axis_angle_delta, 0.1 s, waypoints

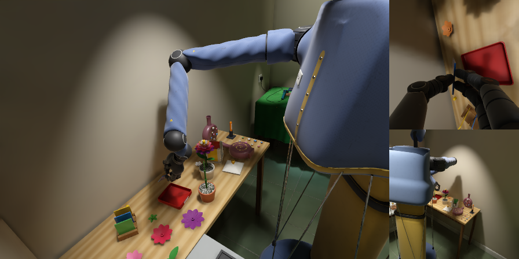R 740 -108 163, 49 -36 -80, -55 59 -60, 0, tips 0 -11 176, 15 9 177, -15 9 178. Base. Camera 415 698 883, 16 -86 -48, -99 -12 -12

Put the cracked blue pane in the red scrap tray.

position: -1.0 2.1 -1.4; rotation: -0.63 0.15 0.76 5.7; thumb: 0.0 2.7 -1.5; index: 0.0 -2.0 -1.0; middle: 0.0 -2.2 -1.1
base: 0.0 0.0 0.0
